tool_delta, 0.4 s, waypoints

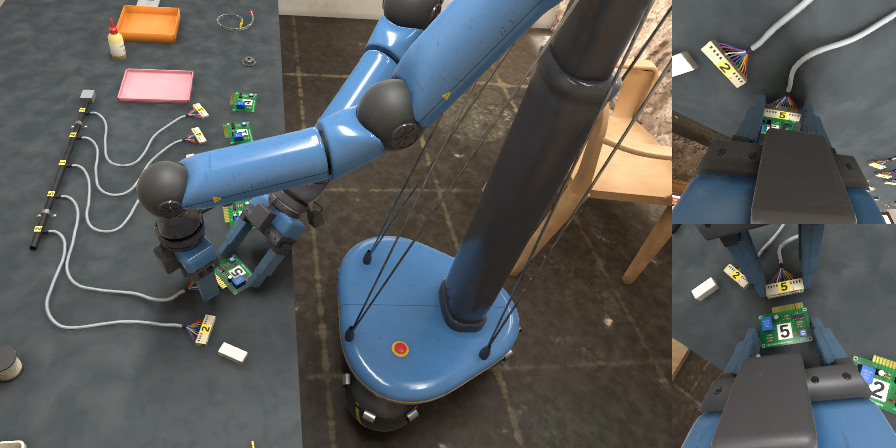R -89 735 569, -53 70 -48, -67 0 74, 74. L -153 726 525, 9 99 8, -66 0 75, 51. Camera 755, 8 73 68, 99 -10 0

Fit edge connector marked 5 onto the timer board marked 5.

R502500496500503500489 L495499507500500500489
